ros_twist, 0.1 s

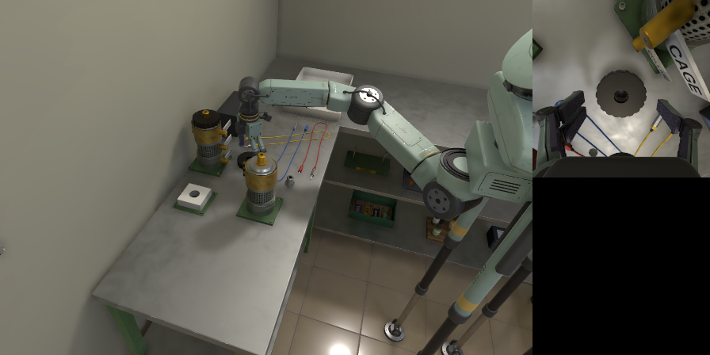R 858 -131 48, 0 -1 -100, 79 -61 0, 108. Base. Camera 491 809 822, 23 -71 -66, -94 -33 3

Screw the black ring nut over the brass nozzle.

twist: {linear: {x: 0.002, y: 0.001, z: -0.071}, angular: {x: 0.00, y: 0.00, z: 0.00}}
gripper: {position: 0.108}
cmd_vel: {linear: {x: 0.000, y: 0.000}, angular: {z: 0.00}}
